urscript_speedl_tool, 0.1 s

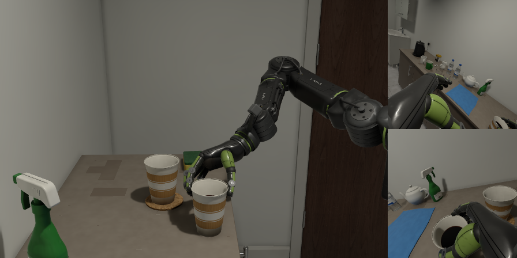R 33 450 891, -14 60 -79, -99 -4 15, 76, tips 15 3 125, 21 95 126, 4 94 126, -12 90 122, -27 92 108. L 423 178 641, -76 52 39, 51 10 85, 96, tips 15 12 123, 21 -106 124, 4 -106 125, -13 -107 122, -28 -104 102. Camera 556, 0 32 95, 100 1 0

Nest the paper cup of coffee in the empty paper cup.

speedl(in_tool([0.080, 0.005, -0.064, -0.02, 0.00, 0.04]), a=5) # right
rq_move(94) # right
set_thumb([0.000, 0.000, 0.000]) # right
set_index([0.000, 0.000, 0.000]) # right
set_middle([0.000, 0.000, 0.000]) # right
set_ring([0.000, 0.000, 0.000]) # right
set_little([0.000, 0.000, 0.000]) # right
speedl(in_tool([0.000, 0.000, 0.000, 0.00, 0.00, 0.00]), a=5) # left
rq_move(0) # left
set_thumb([0.000, 0.000, 0.000]) # left
set_index([0.000, 0.000, 0.000]) # left
set_middle([0.000, 0.000, 0.000]) # left
set_ring([0.000, 0.000, 0.000]) # left
set_little([0.000, 0.000, 0.000]) # left
